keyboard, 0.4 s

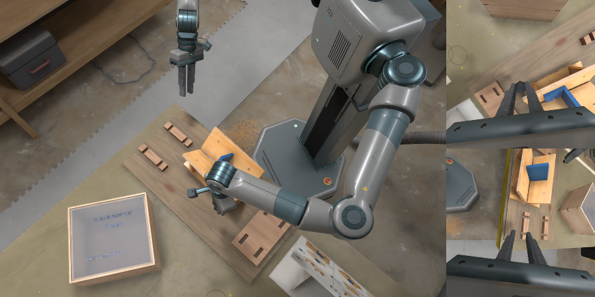R -123 1069 752, -6 87 -49, -64 -41 -64, 29. L 1 1105 313, -3 100 -3, -43 1 90, 26. Base. Camera 1254, 1 90 43, 100 -2 0

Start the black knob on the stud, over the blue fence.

L> d21 r31 w55 k7 q25 j14 x26
